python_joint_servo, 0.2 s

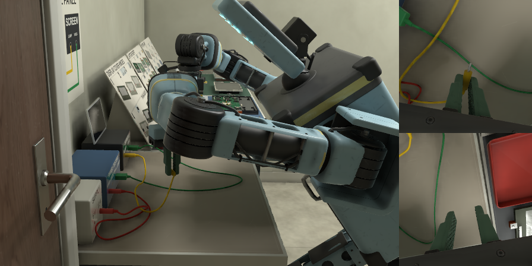R joints 144 57 -81 120 -69 106 -113, 424 -258 949, 0 0 -100, -1 -100 0, 32. L joints 140 15 -92 100 103 -90 20, 462 7 866, 0 1 -100, -91 -41 0, 11. Torso joints 258. Base. Camera 414 1058 1289, -2 -96 -29, -100 1 2
right.servo_j([2.519, 0.998, -1.410, 2.096, -1.198, 1.844, -1.972])
right.gripper.move(0.032)
left.servo_j([2.435, 0.257, -1.599, 1.753, 1.802, -1.576, 0.343])
left.gripper.move(0.011)
torso.move(0.258)
base.move(0.000, 0.000, 0.000)

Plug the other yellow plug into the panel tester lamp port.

right.servo_j([2.520, 0.998, -1.409, 2.095, -1.196, 1.845, -1.972])
left.servo_j([2.458, 0.170, -1.641, 1.601, 1.821, -1.553, 0.626])
left.gripper.move(0.000)
